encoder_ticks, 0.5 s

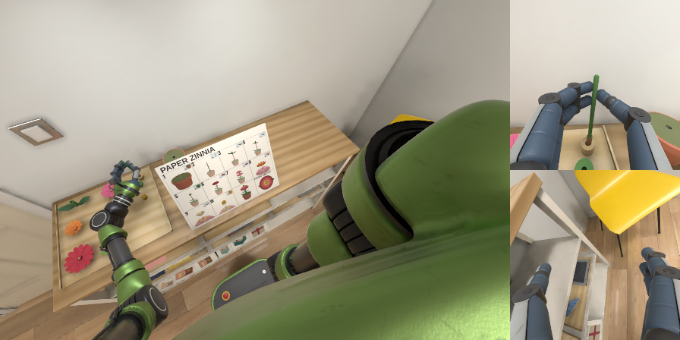R joints 97 -18 93 78 -70 33, 201 -598 800, 37 -68 -63, -92 -20 -33, 126, tips 0 -75 146, 12 74 147, -12 74 147. L joints 13 11 75 95 -62 -7, 727 217 997, 99 -15 4, -15 -99 2, 2, tips 0 9 146, 12 -10 147, -12 -10 147. Torso joints 668. Base. Camera 93 -33 1660, 46 -26 -85, -48 -88 0
3148,1843,3110,2937,1255,2424,126,0,-75,146,12,74,147,-12,74,147,2194,2172,2900,3132,1346,1970,2,0,9,146,12,-10,147,-12,-10,147,668,0,0,2048

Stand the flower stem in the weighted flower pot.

3148,1843,3110,2937,1255,2424,126,0,-75,146,12,74,147,-12,74,147,2134,2221,2945,3061,1233,2103,0,0,5,144,12,-8,146,-12,-7,145,668,0,0,2048
